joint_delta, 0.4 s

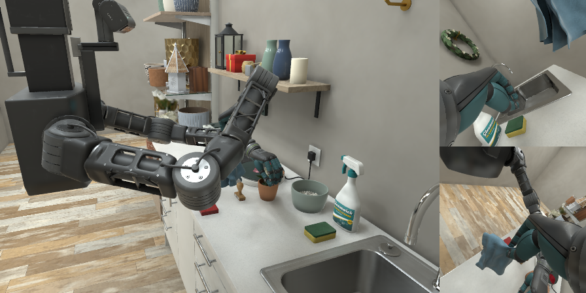R joints 76 40 -49 89 113 -106 -59, 489 -173 1269, 1 -1 -100, -44 90 -2, 0, tips 15 34 124, 17 50 125, 7 45 63, -10 43 56. L joints 67 3 -65 46 122 -44 -72, 658 -155 1096, 11 -57 -81, -15 80 -58, 5, tips 15 -37 125, 21 -57 126, 4 -57 126, -13 -57 122. Torso joints 457. Base. Camera 134 -1006 1571, 34 88 -33, 93 -36 0

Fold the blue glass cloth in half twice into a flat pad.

R502501497500503499498500t502518494i503485493m500500500r500499501 L501493500490499499492499t500500500m500500500r500501500 T501 B500500500
